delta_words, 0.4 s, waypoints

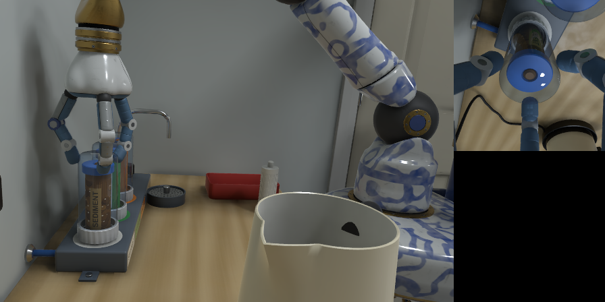R -177 145 529, 0 100 0, 100 0 -2, 54, tips 0 -34 146, 31 18 147, -30 18 147. Camera 307, 2 22 97, 100 -8 0

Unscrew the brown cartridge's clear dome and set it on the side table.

R up 7 away 1 cw 31 open 6t500497499i503502499m498502499
